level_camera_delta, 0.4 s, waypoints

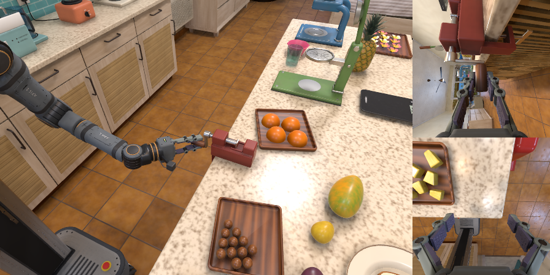R -190 547 -81, 0 100 0, -41 0 -91, 106. L -39 647 630, 90 14 42, -8 99 -15, 23. Camera 651, -1 70 71, 100 1 0

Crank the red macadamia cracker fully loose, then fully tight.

R500500502500500500500 L525440557500499499496
